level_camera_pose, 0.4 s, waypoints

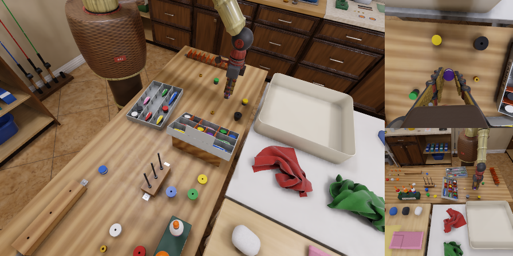R 209 635 691, 0 100 0, -35 0 -94, 28. Base. Camera 707, 4 81 59, 100 -5 0
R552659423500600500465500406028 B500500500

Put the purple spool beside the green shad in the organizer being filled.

R527654423500600500464500407024
